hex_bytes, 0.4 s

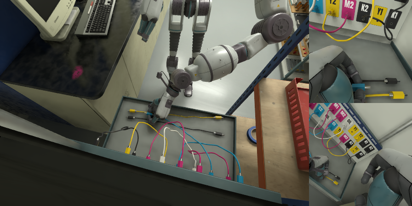R -60 402 514, -32 95 1, -24 -7 -97, 16, tips 24 33 133, 25 84 136, 9 55 93. L -85 733 313, -68 74 1, -2 -3 100, 4, tips 24 -39 133, 27 -71 135, 9 -55 78. Base. Camera 1539, -7 88 46, 100 7 0

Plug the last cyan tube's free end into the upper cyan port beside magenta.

800800800800800800DCC8008008008008008008008008007EA808817800800800FFF800800800800800800800800800800800800
